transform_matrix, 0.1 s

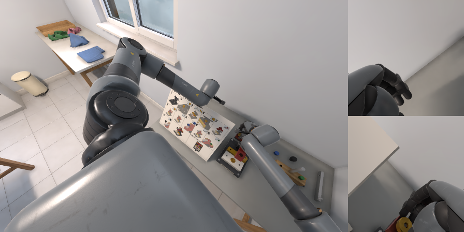R 584 38 925, 0 0 -100, 91 41 0, 25, tips 15 26 124, 25 68 124, 6 66 124, -13 40 59. L 576 321 976, -7 18 -98, -94 -34 1, 35, tips 16 -21 124, 26 -72 125, 6 -73 125, -13 -40 67. Base. Head 50 55. Camera 96 55 1534, 37 44 -82, 77 -64 0
right matrix: -0.412 0.911 -0.002 0.584 0.911 0.412 -0.003 0.038 -0.002 -0.003 -1.000 0.925; gripper: 0.025; thumb: 0.015 0.026 0.124; index: 0.025 0.068 0.124; middle: 0.006 0.066 0.124; ring: -0.013 0.040 0.059
left matrix: 0.335 -0.940 -0.070 0.576 -0.923 -0.342 0.177 0.321 -0.190 0.005 -0.982 0.976; gripper: 0.035; thumb: 0.016 -0.021 0.124; index: 0.026 -0.072 0.125; middle: 0.006 -0.073 0.125; ring: -0.013 -0.040 0.067
base: 0.000 0.000 0.000
head: 0.877 0.959

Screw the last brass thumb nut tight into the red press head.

right matrix: -0.696 0.718 0.001 0.586 0.718 0.696 -0.001 0.037 -0.001 0.000 -1.000 0.926; gripper: 0.022; thumb: 0.017 0.031 0.123; index: 0.025 0.065 0.124; middle: 0.006 0.067 0.124; ring: -0.013 0.040 0.066
left matrix: 0.335 -0.940 -0.070 0.576 -0.923 -0.342 0.177 0.321 -0.190 0.005 -0.982 0.975; gripper: 0.034; thumb: 0.017 -0.022 0.124
